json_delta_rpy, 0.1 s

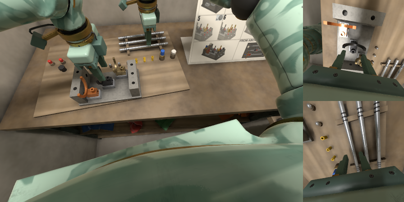R 621 -117 902, 0 1 -100, 100 -6 0, 33. L 445 84 953, 1 -1 -100, 98 -19 1, 48. Base. Camera 166 -16 1252, 39 -10 -91, -25 -97 0

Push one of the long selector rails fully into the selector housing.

{"left": {"position": {"x": 5.6, "y": 15.4, "z": 2.5}, "rotation": {"roll": 0.4, "pitch": -0.2, "yaw": -12.1}}}
